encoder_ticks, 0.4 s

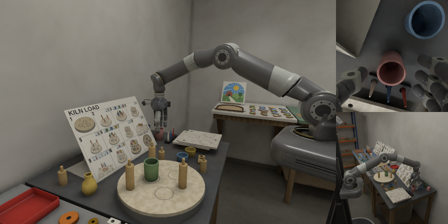R joints -13 57 -10 57 -14 79 34, 774 96 84, 0 -1 -100, 60 -80 0, 82, tips 0 -54 176, 30 51 178, 0 51 178, -30 51 178. Torso joints 767. Base. Camera 16 852 441, 65 -72 -24, -74 -68 2
1906,2696,1936,2697,1893,2943,2438,82,0,-54,176,30,51,178,0,51,178,-30,51,178,767,0,0,2048

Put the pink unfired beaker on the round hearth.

1909,2706,1942,2710,1906,2910,2442,52,0,-40,176,30,33,178,0,33,178,-30,33,178,767,0,0,2048
